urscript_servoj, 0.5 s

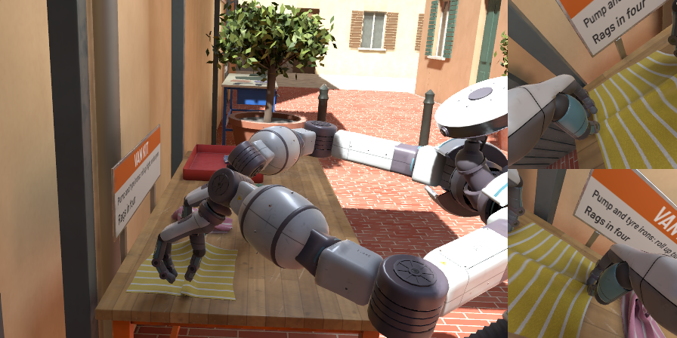R joints 133 34 -93 95 59 -74 70, 885 -67 904, 4 0 -100, 100 -6 4, 0, tips 22 53 150, 29 69 153, 6 68 153. L joints 120 42 -74 92 58 -75 46, 905 178 901, 1 1 -100, -100 6 0, 18, tips 21 -39 153, 30 -77 155, 6 -77 154. Torso joints 266. Base. Camera 758 1289 1459, -1 -97 -26, -100 0 4
servoj([2.3200, 0.5958, -1.6192, 1.6664, 1.0223, -1.2970, 1.2153]) # right
rq_move(255) # right
set_thumb([0.022, 0.053, 0.150]) # right
set_index([0.029, 0.069, 0.153]) # right
set_middle([0.006, 0.068, 0.153]) # right
servoj([2.0899, 0.7348, -1.2873, 1.6100, 1.0175, -1.3176, 0.8024]) # left
rq_move(216) # left
set_thumb([0.021, -0.039, 0.153]) # left
set_index([0.030, -0.077, 0.155]) # left
set_middle([0.006, -0.077, 0.154]) # left
set_torso([0.266])
set_base([0.000, 0.000, 0.0000])

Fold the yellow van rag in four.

set_thumb([0.023, 0.058, 0.148]) # right
set_index([0.029, 0.063, 0.151]) # right
set_middle([0.006, 0.068, 0.152]) # right
servoj([2.0708, 0.7359, -1.2884, 1.6110, 1.0055, -1.3043, 0.8064]) # left
rq_move(140) # left
set_thumb([0.021, -0.020, 0.153]) # left
set_index([0.030, -0.096, 0.155]) # left
set_middle([0.006, -0.096, 0.154]) # left
set_base([0.000, 0.000, 0.0001])
